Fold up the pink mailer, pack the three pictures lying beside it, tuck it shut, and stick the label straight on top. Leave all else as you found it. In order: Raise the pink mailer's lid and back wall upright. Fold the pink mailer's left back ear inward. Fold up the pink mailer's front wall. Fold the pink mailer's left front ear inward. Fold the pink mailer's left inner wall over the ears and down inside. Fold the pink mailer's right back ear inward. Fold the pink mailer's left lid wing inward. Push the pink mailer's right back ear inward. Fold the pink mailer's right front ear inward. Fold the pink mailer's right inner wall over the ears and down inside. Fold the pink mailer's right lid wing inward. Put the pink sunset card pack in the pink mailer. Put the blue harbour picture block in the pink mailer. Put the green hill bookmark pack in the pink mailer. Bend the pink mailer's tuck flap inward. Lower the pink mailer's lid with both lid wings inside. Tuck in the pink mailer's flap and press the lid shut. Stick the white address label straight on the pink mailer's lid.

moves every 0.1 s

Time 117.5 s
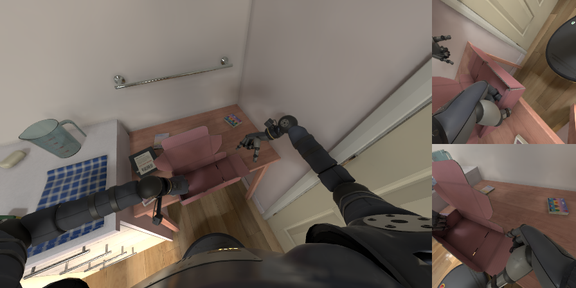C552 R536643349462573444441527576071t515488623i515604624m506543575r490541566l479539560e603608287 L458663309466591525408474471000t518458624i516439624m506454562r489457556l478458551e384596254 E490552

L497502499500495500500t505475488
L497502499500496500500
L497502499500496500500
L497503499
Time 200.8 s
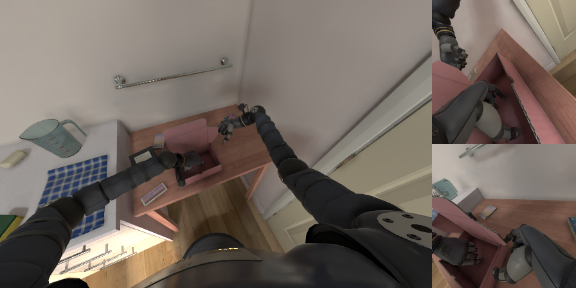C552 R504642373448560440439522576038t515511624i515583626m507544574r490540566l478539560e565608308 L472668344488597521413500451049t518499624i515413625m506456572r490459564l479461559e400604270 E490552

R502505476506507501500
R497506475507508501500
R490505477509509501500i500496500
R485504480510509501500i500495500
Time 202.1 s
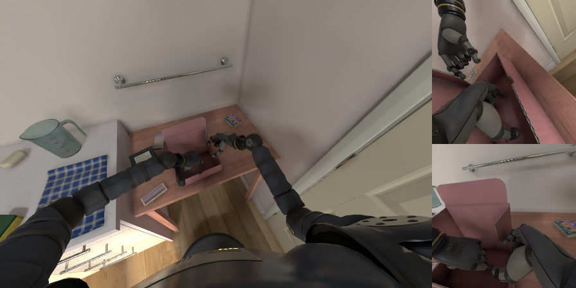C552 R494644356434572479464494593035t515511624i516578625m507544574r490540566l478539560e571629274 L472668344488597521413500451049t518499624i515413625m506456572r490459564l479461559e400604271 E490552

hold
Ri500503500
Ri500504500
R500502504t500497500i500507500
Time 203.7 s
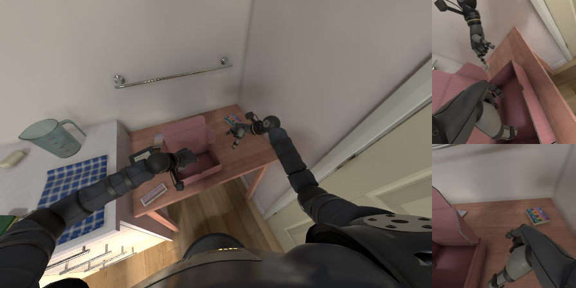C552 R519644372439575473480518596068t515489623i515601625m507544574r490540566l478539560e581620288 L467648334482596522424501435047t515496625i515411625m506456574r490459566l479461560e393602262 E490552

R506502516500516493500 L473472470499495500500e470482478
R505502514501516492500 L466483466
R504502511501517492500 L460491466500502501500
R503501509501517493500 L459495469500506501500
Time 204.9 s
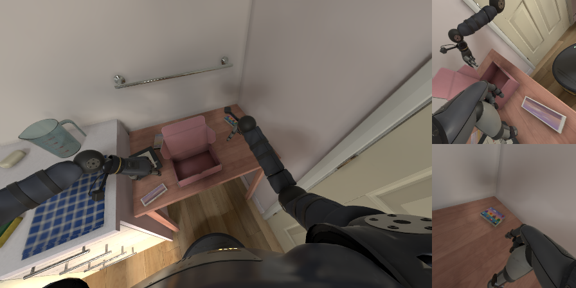C552 R525647386465592515557509582068t515489623i515601625m507544574r490540566l478539560e567622289 L429643317496598517403500477047t515496625i515411625m506456574r490459566l479461560e370575239 E490552

R502502506500517492500e494493513 L494501502499506499500
R502502505500516493500e494491515 L499501500
R501501505501513494500e496491514
R501501504501510495500e498491512
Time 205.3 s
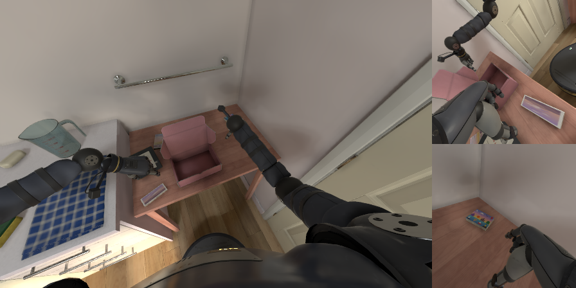C552 R526648388478595522574501567068t515489623i515601625m507544574r490540566l478539560e564619295 L428644317497599517402500480047t515496625i515411625m506456574r490459566l479461560e370576240 E490552

R501501502500506497500e500494508
hold
hold
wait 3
R501500499 L500500499
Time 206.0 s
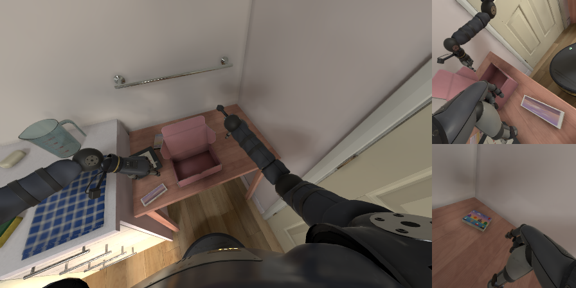C552 R526648389481595523576500565068t515489623i515601625m507544574r490540566l478539560e564617297 L428644317497599517402500480047t515496625i515411625m506456574r490459566l479461560e370576240 E490552

R501499498 L500499498
R501499498 L500499498
R500499499
hold
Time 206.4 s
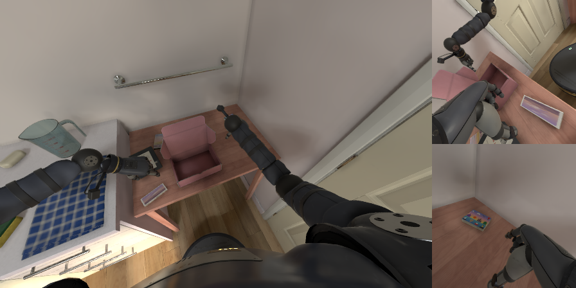C552 R526648388481595523576500565068t515489623i515601625m507544574r490540566l478539560e564618297 L428643317497598517402500480047t515496625i515411625m506456574r490459566l479461560e370575240 E490552

hold
hold
R500496499e500497499 L501496499e500496501
R500489499e500490499 L501489499e500488501
R500481500e500482500 L500481500e500482500
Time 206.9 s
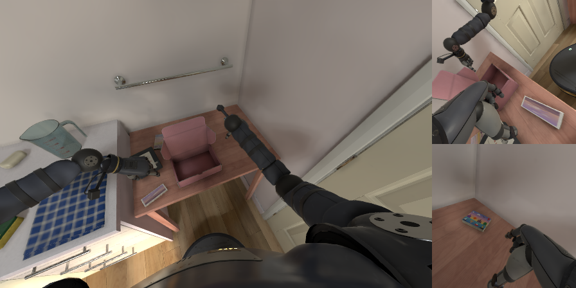C552 R526647388481595523576500565068t515489623i515601625m507544574r490540566l478539560e564618296 L428643316497599517402500480047t515496625i515411625m506456574r490459566l479461560e369575239 E490552

R500476500e500479501 L500476500e500479500
R500475500e500479501 L500475500e499478500
R501478500e500480500 L500478500e500480500
R501480500e500480499 L500481500e500481500
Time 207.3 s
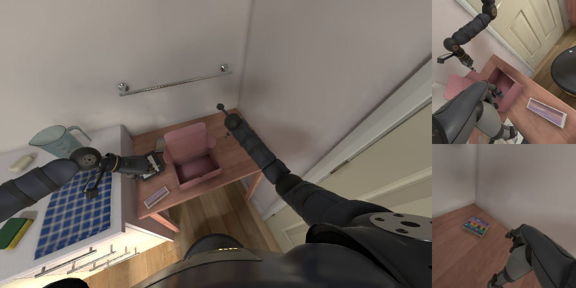C552 R526646388481595523576500565068t515489623i515601625m507544574r490540566l478539560e564617297 L428641317497599517402500480047t515496625i515411625m506456574r490459566l479461560e369575239 E490552

R500483500e500480499 L500483500e501481501
R500489500e500483498 L500488500e501484501
Re500492499
hold
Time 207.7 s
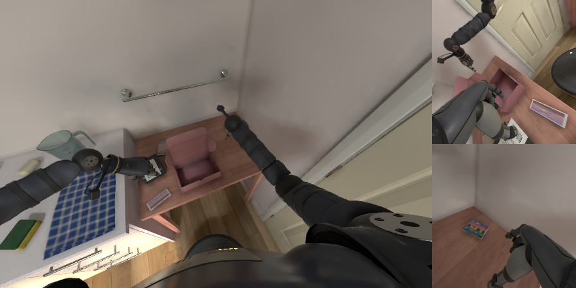C552 R526648388481595523576500565068t515489623i515601625m507544574r490540566l478539560e564618297 L428644317497598517402500480047t515496625i515411625m506456574r490459566l479461560e370575240 E490552

R500500500
L500499500
R500499500
B503500500
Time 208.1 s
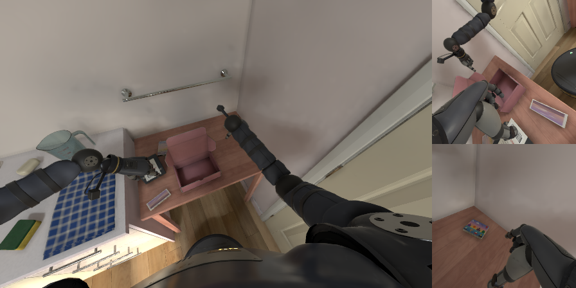C552 R526648388481595523576500565068t515489623i515601625m507544574r490540566l478539560e564618296 L428643316497599517402500480047t515496625i515411625m506456574r490459566l479461560e370575239 E490552

B513500500
B527500500
B541500500
B550500499
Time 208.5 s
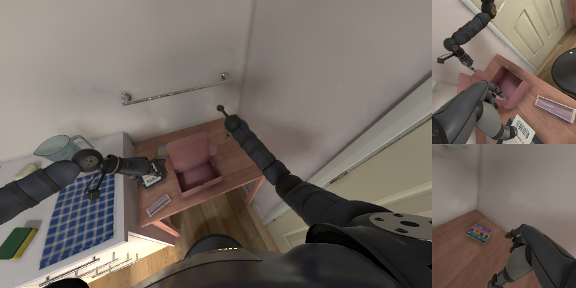C551 R526647389481595524576500565068t515489623i515601625m507544574r490540566l478539560e563618301 L428643317497598518402500480047t515496625i515411625m506456574r490459566l479461560e368575244 E490552

B552500499
B547500499
B537500500
B523500500
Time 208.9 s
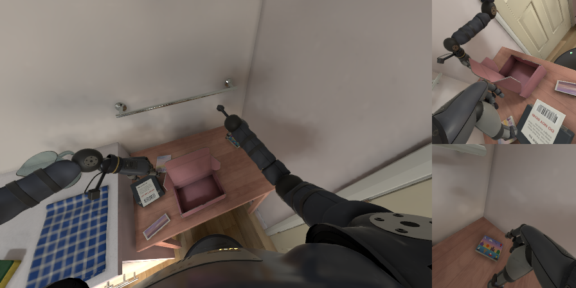C552 R526648387481596522576500565068t515489623i515601625m507544574r490540566l478539560e564617296 L428644316497599516402500480047t515496625i515411625m506456574r490459566l479461560e370575239 E490552

hold
hold
R505505505t500501500i500502499 L499503507t500502500i500498500 B500500500
R510515517t500499500i500504499 L497510522t500511500i500489500
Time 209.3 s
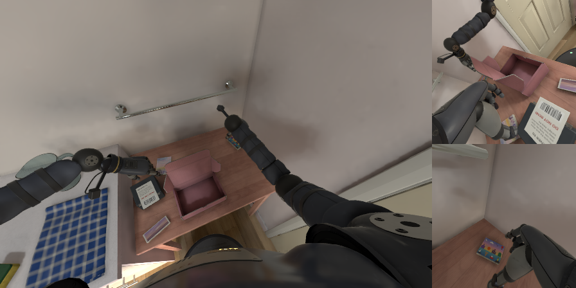C552 R527648390481595523576500565068t515490623i515601625m507544574r490540566l478539560e564617299 L428644319497598517402500480047t515496625i515411625m506456574r490459566l479461560e370576242 E490552

R513526529 L496517537t500516498i500484498
R515530533500500501500 L495521544i500487498
R514524527501500501500 L494520543
R511517518 L495518541
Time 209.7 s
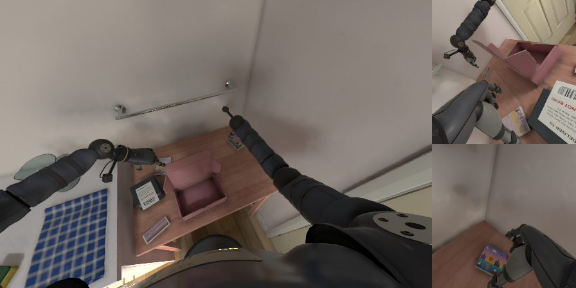C552 R533660401480595523576501565070t515488623i515604624m507544574r490540566l478539560e562613301 L425652334497599516402500480071t515511623i515395624m506456574r490459566l479461560e377584253 E490552

R506509509 L495519540t500501500
R502502503501500500500 L495519540e527511535
L495517536e525507530
R501500500 L496513528e522505523
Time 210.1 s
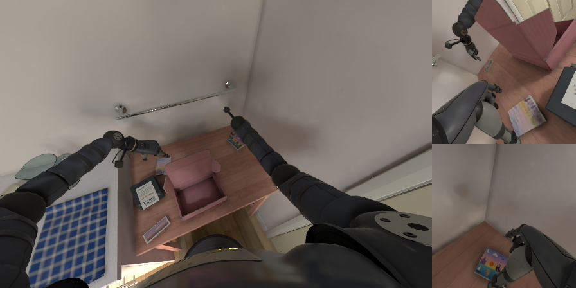C552 R534662404480595524576500565070t515488623i515604624m507544574r490540566l478539560e561612303 L423660352497599517402501480072t515512623i515394623m506456574r490459566l479461560e389590269 E490552

L498507514
hold
L499499499
hold
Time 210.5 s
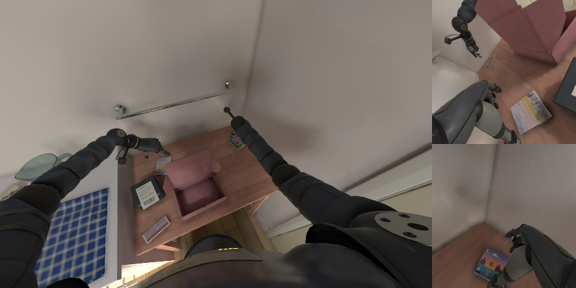C552 R534662404480595524576500565070t515488623i515604624m507544574r490540566l478539560e561612304 L422662356497599517402500480072t515512623i515394623m506456574r490459566l479461560e392591273 E490552

hold
hold
hold
R500500500 L500500500
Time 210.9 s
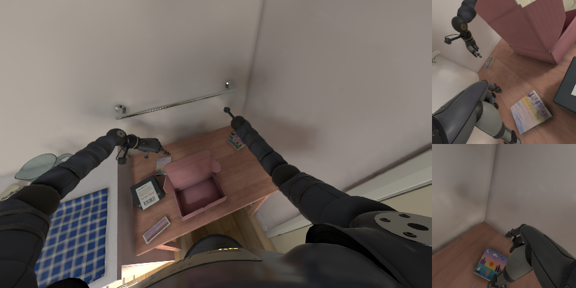C552 R534662404480595524576500565070t515488623i515604624m507544574r490540566l478539560e561612303 L422662356497599517402500480072t515512623i515394623m506456574r490459566l479461560e392590272 E490552

hold
hold
hold
hold
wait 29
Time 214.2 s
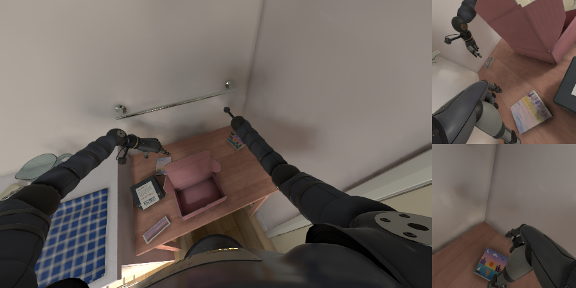C552 R534662404480595524576500565070t515488623i515604624m507544574r490540566l478539560e561612303 L422662356497599517402500480072t515512623i515394623m506456574r490459566l479461560e392591272 E490552

L501509499
L501519498
L502528497501501500500
L502532496
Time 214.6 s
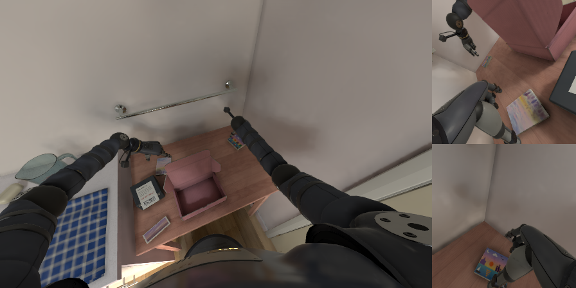C552 R534662404480595524576500565070t515488623i515604624m507544574r490540566l478539560e561612303 L422670356497598517402500480072t515512623i515394623m506456574r490459566l479461560e395594273 E490552

L503532496500501500500
L502530497
L501523498500501501500
L500517499
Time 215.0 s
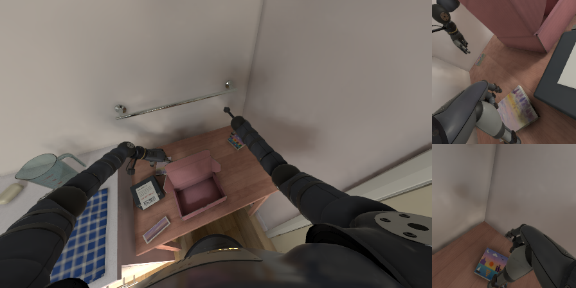C552 R534662404480595524576500565070t515488623i515604624m507544574r490540566l478539560e561612303 L423683354497598517402500482072t515512623i515394623m506456574r490459566l479461560e403600275 E490552

L500512500
L501509500
L500505500
hold
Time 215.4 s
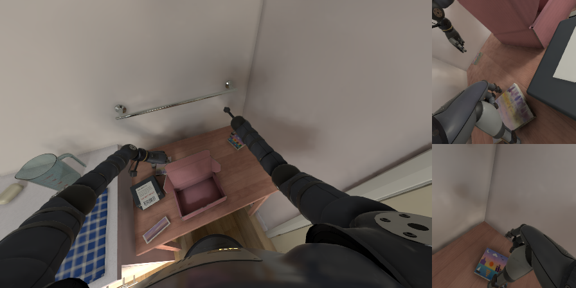C552 R534662404480595524576500565070t515488623i515604624m507544574r490540566l478539560e561612303 L424687354497598517402500482072t515512623i515394623m506456574r490459566l479461560e406601277 E490552

hold
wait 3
Lt500491501i500511502
hold
Lt500492501i500510501
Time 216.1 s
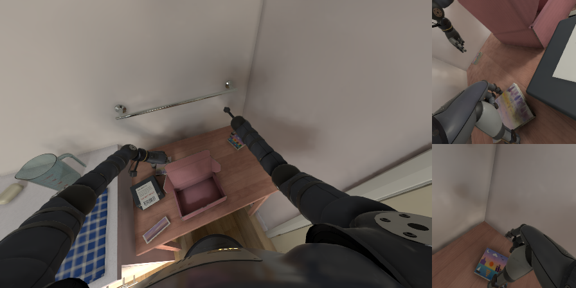C552 R534662404480595524576500565070t515488623i515604624m507544574r490540566l478539560e561612303 L423687354497598517402500482061t515505624i515403625m506456574r490459566l479461560e406601277 E490552

Lt500494500i500506500
Lt500494500i500505500
Lt500497501i500503501
Lt500493501i501508501m500500498r500500498l500500499
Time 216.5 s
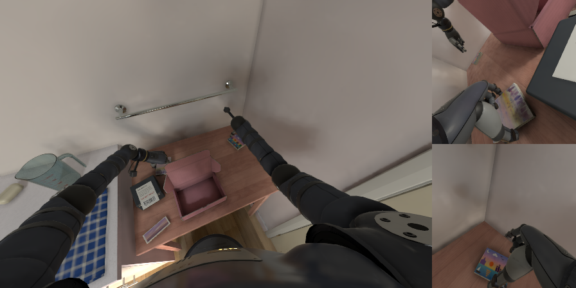C552 R534662404480595524576500565070t515488623i515604624m507544574r490540566l478539560e561612303 L423687354497598517402500482056t515502624i515406625m506456574r490459566l479461560e406601277 E490552

Lt500488501i501514501m500500497r500500497l501500497
Lt500486501i501515501
Lt500485501i500515501m500500497r500500497
Lm500500497r500500497l500500498
Lm500500497l500500498
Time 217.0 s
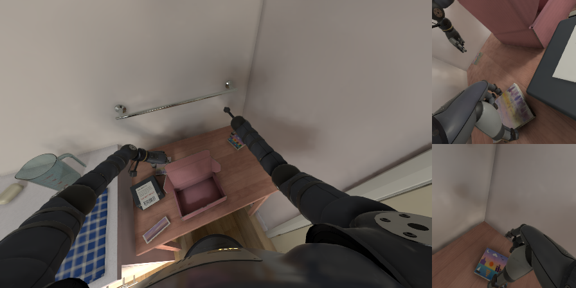C552 R534662404480595524576500565070t515488623i515604624m507544574r490540566l478539560e561612303 L423687354497598517402500482054t515501624i515407625m506456571r490459563l479461557e406601277 E490552

Lm500500497r500500497l500500498
Lm500500497l501499498
Lm500500497r499500497l500499498
hold
Lm500500497r500499497l500500498
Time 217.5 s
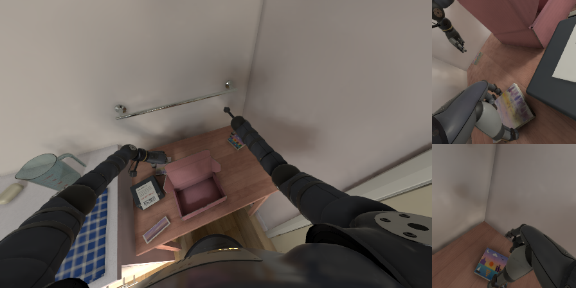C552 R534662404480595524576500565070t515488623i515604624m507544574r490540566l478539560e561612303 L423687354497598517402500482054t515501624i515407625m506456566r490459558l479460553e406601277 E490552

L500497500
L500493500m500499498l500499498
L500484500
L500473500m500499499r499499499e478488492
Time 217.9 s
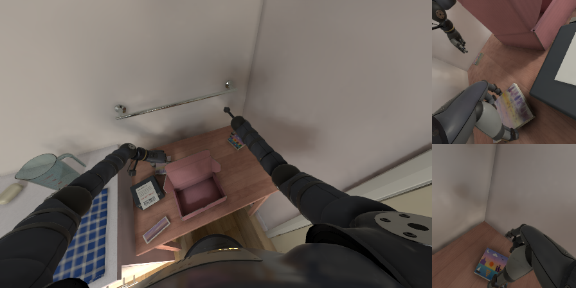C552 R534662404480595524576500565070t515488623i515604624m507544574r490540566l478539560e561612303 L423684354497598517402500482054t515501624i515407625m506455563r491459556l478459551e403600275 E490552

L500465500e474483492
L500461499e476483492
L500463499e481484493
L500469500e486487495
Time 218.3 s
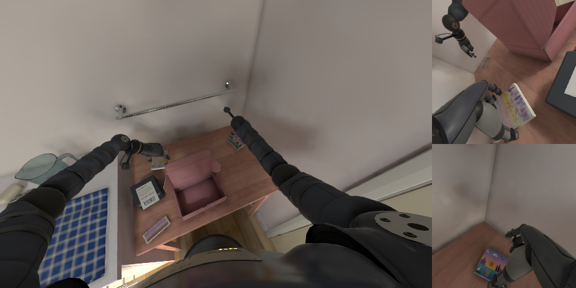C552 R534662404480595524576500565070t515488623i515604624m507544574r490540566l478539560e561612303 L423668354496598518402500482055t515501624i515407625m506455563r490458556l478459551e393593272 E490552

L501480500e492492498
Le497496499
L500499500
hold
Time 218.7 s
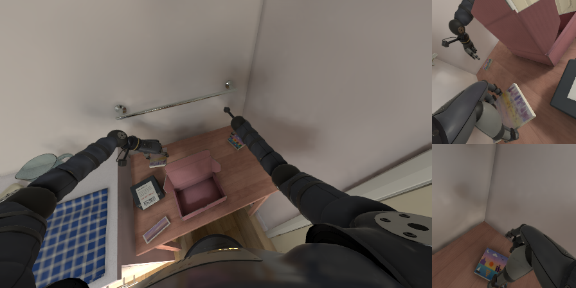C552 R534662404480595524576500565070t515488623i515604624m507544574r490540566l478539560e561612303 L423663354496598517402500482055t515501624i515407625m506455563r490458556l478459551e391591271 E490552

L500499500
hold
hold
L500499499
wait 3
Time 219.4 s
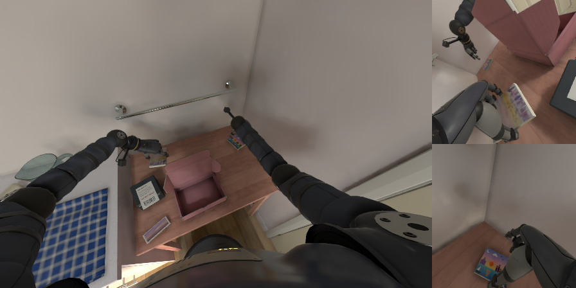C552 R534662404480595524576500565070t515488623i515604624m507544574r490540566l478539560e561612303 L423662354497598517402500482055t515501624i515407625m506455563r490458556l478459551e390590271 E490552

L499499487500499500500
L497498472500498500500
L494498459500497500500
R500498499 L493497452500497499500
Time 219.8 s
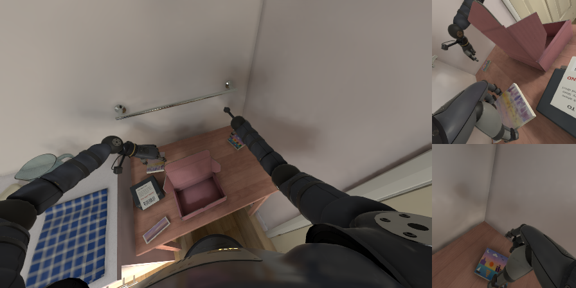C552 R534663404480595524576500565070t515488623i515604624m507544574r490540566l478539560e561612303 L422662343496598517402499479055t515501624i515407625m506455563r490458556l478459551e383589260 E490552

L493498449500497499500
L494498449500497500500e476484458
L494498450500497500500e478479460
L495498450500497499500
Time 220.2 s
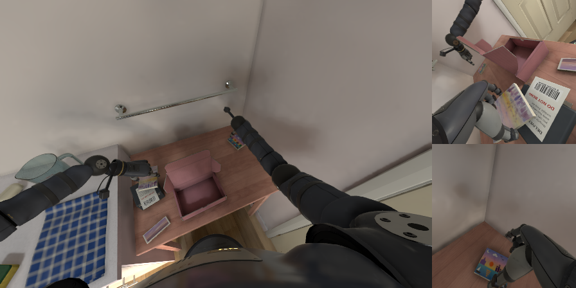C552 R534662404480595524576500565070t515488623i515604624m507544574r490540566l478539560e561612303 L420661321495598518403500474055t515501624i515407625m506455563r490458556l478459551e372582241 E490552

R500500500 L499498450499496499500
L505498451499496500500
L519499456500496500500
L532500462500496500500
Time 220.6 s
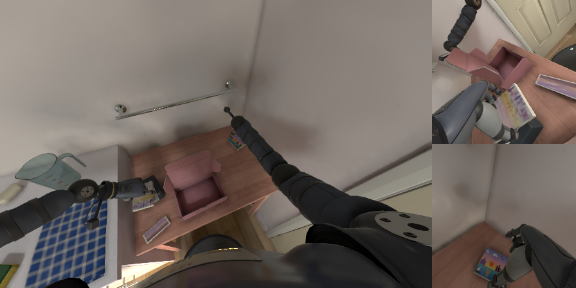C552 R534662404480595524576500565070t515488623i515604624m507544574r490540566l478539560e561612304 L423660300494598517405500468055t515501624i515407625m506455563r490458556l478459551e368574227 E490552

L539500467499496500500
L541500469499496500500
L542500472500496500500
L544500477500495499500
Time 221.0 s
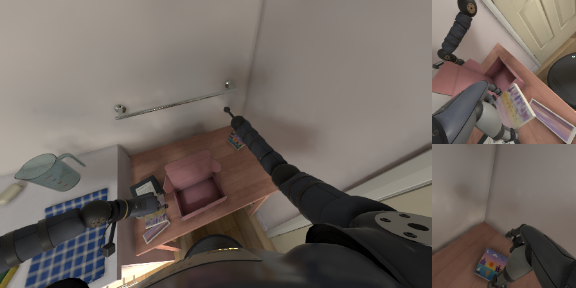C552 R534662404480595524576500565070t515488623i515604624m507544574r490540566l478539560e561612303 L441660286493598516407500463055t515501624i515407625m506455563r490458556l478459551e369577224 E490552

L545501493500493499500
L546502510500493500500
L545503522500493500500
L542504529500494500500t499486501i502515501r500499500
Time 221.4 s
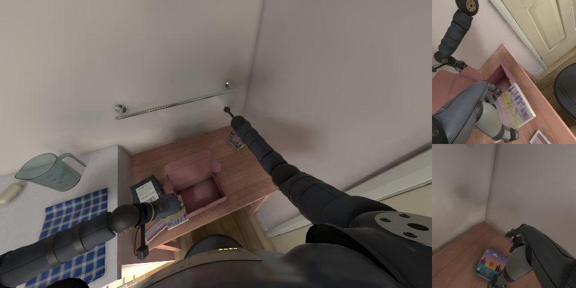C552 R534662404480595524576500565070t515488623i515604624m507544574r490540566l478539560e561612304 L462661288492599515412501453055t515501624i515407625m506455563r490458556l478459551e378596229 E490552

L538504534500495500500
L534504537500496500500
L531506537501497500500
L526511535501497500500
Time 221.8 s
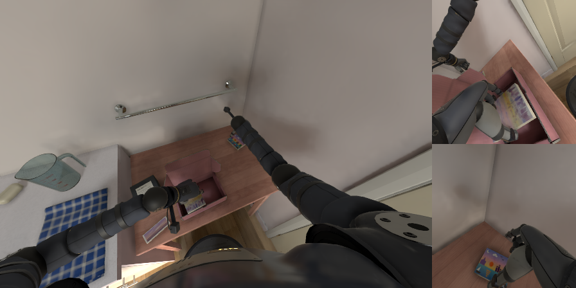C552 R534662404480595524576500565070t515488623i515604624m507544574r490540566l478539560e561612304 L477664304491599515415500448055t514501624i516407626m506455563r490457556l478459551e393611243 E490552

L517521527
L507530517t501486501i499514500
L500533509
L498531504
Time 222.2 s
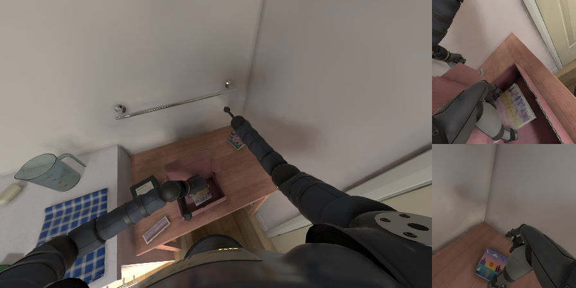C552 R534662404480595524576500565070t515488623i515604624m507544574r490540566l478539560e561612303 L481676313491599515416500446055t514501624i515408625m506455563r490457556l478459551e401616248 E490552

L498524502
L500518501t502485501
L500513500
L500509500
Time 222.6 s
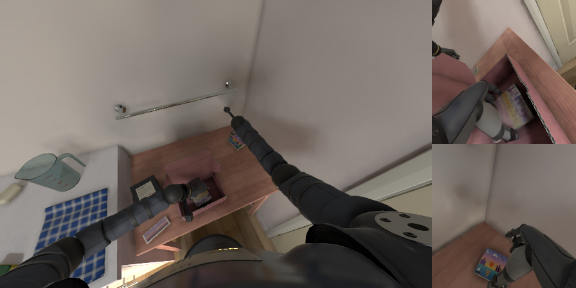C552 R534662404480595524576500565070t515488623i515604624m507544574r490540566l478539560e561612303 L481685314491598515416500446055t515501624i515408625m506455563r490457556l478459551e403618247 E490552

L500505500500499500500
hold
hold
hold
Lt500493501i501507501
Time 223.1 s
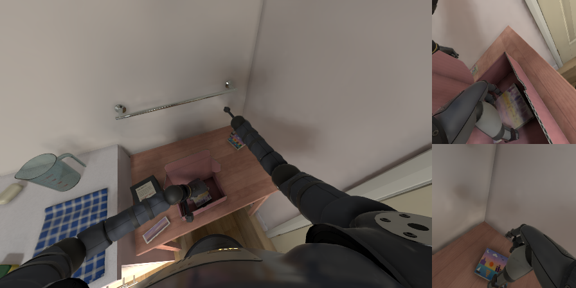C552 R534662404480595524576500565070t515488623i515604624m507544574r490540566l478539560e561612303 L481686314491598515416500446055t516501625i515408625m506455563r490457556l478459551e404618247 E490552

Lt499500500i500500501
Lt500502500i500498500
Lt500503500i499498500
Lt501504500i500497500
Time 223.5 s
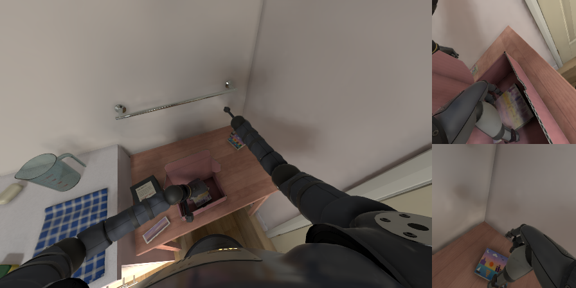C552 R534662404480595524576500565070t515488623i515604624m507544574r490540566l478539560e561612304 L481686314491598515416500446059t515504624i515405625m506455563r490457556l478459551e404618247 E490552

Lt500506499i500492499m500501503r500501502l500501501
Lt500504500m500501507r500503503l501503503
Lt499502500m500502508r500502506l501502505
Li500499500m500501507r500501504
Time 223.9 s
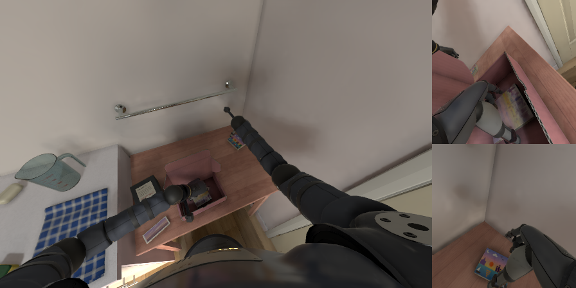C552 R534662404480595524576500565070t515488623i515604624m507544574r490540566l478539560e561612304 L481686314491598515416500446067t515509624i515397625m506457570r490460560l479461555e404618247 E490552

Lm500500505r500500503
Lr500500502l500499503
Lr500500502
Lm500500501r500500502l500500503
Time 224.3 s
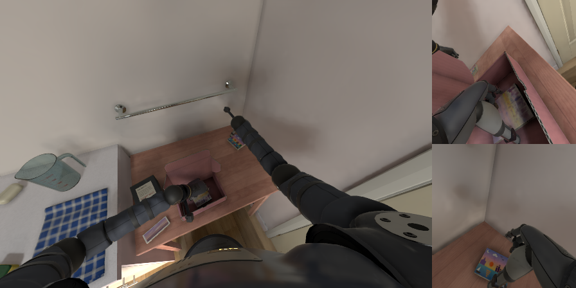C552 R534662404480595524576500565070t515488623i515604624m507544574r490540566l478539560e561612304 L481686314491598515416500446066t515508624i515397625m506457574r490460564l478461559e404618247 E490552

Lr500500502
Lr500500502
Lr500500502
hold
L500495500
L500486500
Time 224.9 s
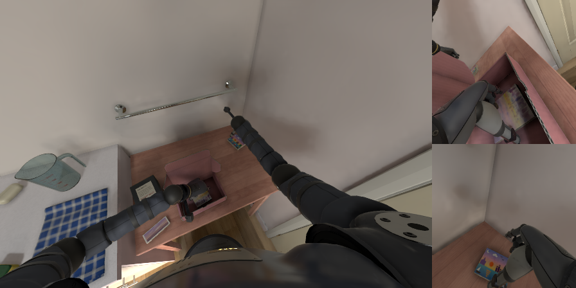C552 R534662404480595524576500565070t515488623i515604624m507544574r490540566l478539560e561612303 L481684314491598515416500446066t515508624i515397625m506457574r490460566l478461559e404618247 E490552

L500476500e492492504
L499468499
L499464499
L500464499
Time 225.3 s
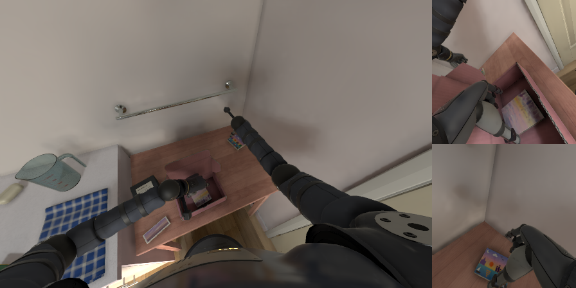C552 R534662404480595524576500565070t515488623i515604624m507544574r490540566l478539560e561612304 L481670314491598515416501446066t515508624i515397625m506457574r490460566l478461559e400615248 E490552

L495469491500497501500
L486478474500493500500
L479486463500490500500
L476492458500488500500
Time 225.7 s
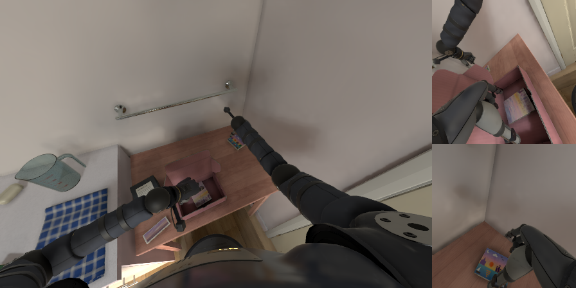C552 R534662404480595524576500565070t515488623i515604624m507544574r490540566l478539560e561612303 L474661302489598514423501436066t515508624i515397625m506457574r490460566l478461559e394612240 E490552

L477496463500485500500
L480499473500483500500
L483500482500483500500
L485500488499483501500
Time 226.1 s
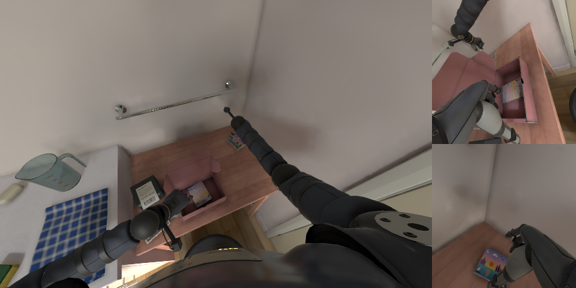C552 R534662404480595524576500565070t515488623i515604624m507544574r490540566l478539560e561612304 L465660290486598511442501419066t515508624i515397625m506457574r490460566l478461559e390611223 E490552

L486500491499482501500
L487501492500482500500
L488501493500483500500e505503485
L488501494500483501500e506504488
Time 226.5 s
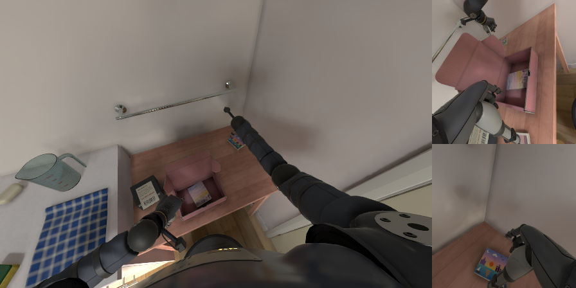C552 R534662404480595524576500565070t515488623i515604624m507544574r490540566l478539560e561612304 L460661287484599506466500406066t515508624i515397625m506457574r490460566l478461559e392612215 E490552

L487502495500482501500
L487501494500482500500
L488501494500483500500
L488501494500483500500
